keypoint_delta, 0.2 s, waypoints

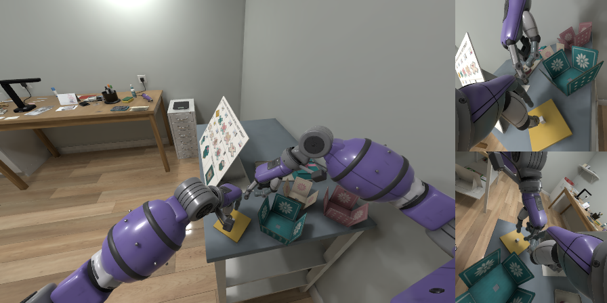R 123 418 330, 10 100 -3, -97 10 21, 0, tips 32 78 95, 29 110 121, 5 40 64, -10 37 59. L 18 473 310, 9 99 5, -55 9 -83, 11, tips 15 -28 124, 15 -65 126, 7 -43 74, -10 -40 66. Base. Camera 543, 0 60 80, 100 0 0

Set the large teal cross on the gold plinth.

R500500500t500500500i500500500m500500500r500500500 L474482487501500503496501496t500500500i500500499m500500500r499500500 B500500500
